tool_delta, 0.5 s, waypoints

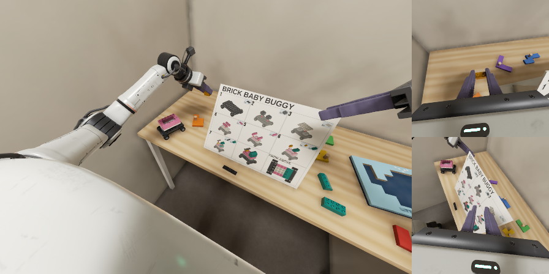R 312 216 276, -30 77 57, 88 0 47, 23. L 5 359 636, 50 69 52, 80 -15 -58, 30. Base. Head 27 48. Camera 540, 0 74 67, 100 0 0

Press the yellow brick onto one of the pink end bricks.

R500500500500500500500 L470516345482505502470 B500500500
